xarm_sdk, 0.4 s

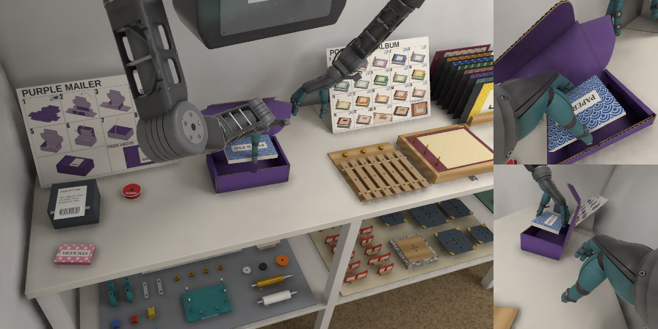R 172 -317 120, -16 25 -95, 38 91 18, 83, tips 15 -2 125, 21 95 126, 4 96 126, -12 97 122. L 107 -58 112, 3 -1 -100, -97 23 -3, 96, tips 16 11 123, 21 -103 125, 3 -102 125, -13 -102 121. Base. Camera -752 426 908, 66 -36 -66, -46 -89 3
right.set_servo_cartesian([172.2, -316.7, 119.5, 169.3, -13.9, 159.9])
right.set_gripper_position(734)
right.move_thumb(14.7, -2.1, 124.6)
right.move_index(21.2, 95.3, 125.8)
right.move_middle(3.9, 96.3, 125.9)
right.move_ring(-12.3, 96.6, 121.8)
left.set_servo_cartesian([107.5, -58.1, 111.6, -178.4, -0.4, -103.4])
left.set_gripper_position(850)
left.move_thumb(15.7, 11.1, 123.4)
left.move_index(20.6, -103.3, 124.9)
left.move_middle(3.4, -102.0, 125.0)
left.move_ring(-12.7, -102.3, 121.5)
base.move(0.0, 0.0, 0.0)

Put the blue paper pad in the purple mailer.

right.set_gripper_position(739)
right.move_thumb(14.7, -2.0, 124.7)
right.move_index(21.2, 95.4, 125.8)
right.move_middle(3.9, 96.5, 125.9)
right.move_ring(-12.4, 96.8, 121.8)
left.set_servo_cartesian([116.3, -54.2, 67.2, -178.9, -0.5, -103.4])
left.set_gripper_position(743)
left.move_thumb(13.7, -24.9, 127.4)
left.move_index(20.3, -87.0, 128.2)
left.move_middle(4.6, -87.5, 125.0)
left.move_ring(-11.7, -95.3, 123.5)
